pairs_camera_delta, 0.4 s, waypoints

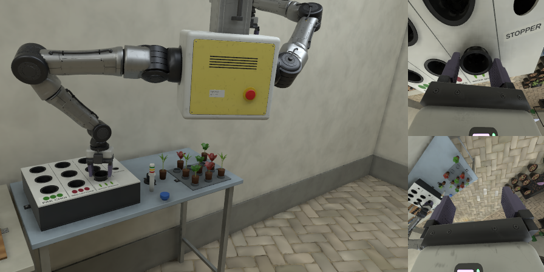R 210 -493 1618, -7 94 33, 98 0 22, 94. L -407 143 1265, -7 94 33, 99 3 14, 60. Base. Camera 706, 7 -94 -33

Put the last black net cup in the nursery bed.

R: position x=+0 y=+0 z=+0 | L: position x=-1 y=+14 z=+5 rotation rx=+0.0 ry=-0.1 rz=+0.0 grip=+13 | base forward=+0 left=+0 turn_left=+0.0
